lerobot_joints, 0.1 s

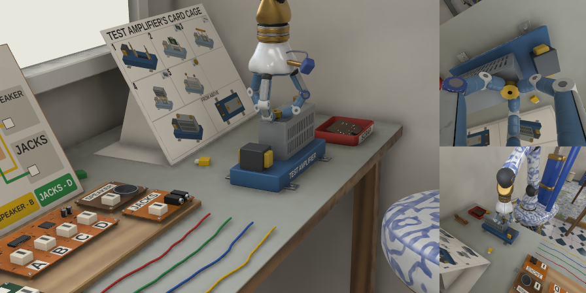R joints 4 15 26 105 -8 62 -30, 452 132 110, 0 0 -100, 57 82 -1, 18, tips 0 -21 132, 12 8 132, -13 9 132. Torso joints 407. Camera -461 1105 503, 70 -64 -32, -68 -73 -2
{"j1.pos": 3.9, "j2.pos": 14.8, "j3.pos": 26.3, "j4.pos": 105.5, "j5.pos": -7.5, "j6.pos": 61.7, "j7.pos": -30.2, "grip.pos": 13, "thumb_x.pos": 0.0, "thumb_y.pos": -21.0, "thumb_z.pos": 132.0, "index_x.pos": 12.5, "index_y.pos": 7.5, "index_z.pos": 132.1, "middle_x.pos": -12.5, "middle_y.pos": 9.4, "middle_z.pos": 131.8, "t1.pos": 407.1}

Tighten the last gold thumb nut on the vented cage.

{"j1.pos": 0.0, "j2.pos": 14.3, "j3.pos": 21.2, "j4.pos": 105.4, "j5.pos": -6.0, "j6.pos": 61.3, "j7.pos": -0.5, "grip.pos": 2, "thumb_x.pos": 0.0, "thumb_y.pos": -13.7, "thumb_z.pos": 128.0, "index_x.pos": 2.7, "index_y.pos": 2.2, "index_z.pos": 125.2, "middle_x.pos": -4.8, "middle_y.pos": 1.4, "middle_z.pos": 125.0, "t1.pos": 407.2}
